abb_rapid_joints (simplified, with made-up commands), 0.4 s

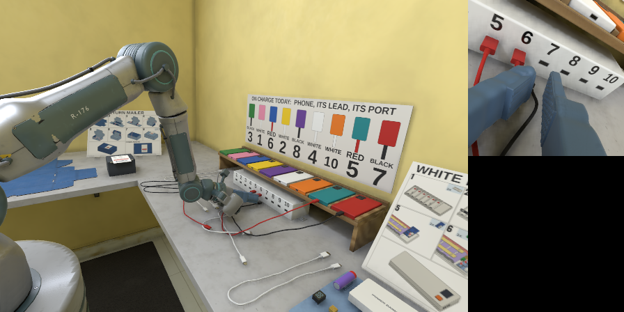R joints -47 56 109 -138 61 -25, 601 405 38, 94 16 -30, 24 -94 23, 13. Torso joints 143. Base. Camera 357 -332 426, 20 94 -28, 98 -20 4
MoveAbsJ [-47.3,55.6,109.0,-138.2,60.8,-24.8], v10, fine, tool0;
g_MoveTo 13.0;
Set_torso [143.5];
Set_base [0.0,0.0,0.0];

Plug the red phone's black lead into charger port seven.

MoveAbsJ [-47.4,57.8,107.3,-136.8,61.0,-25.7], v50, fine, tool0;
g_MoveTo 0.0;
Set_base [0.0,-0.2,0.0];
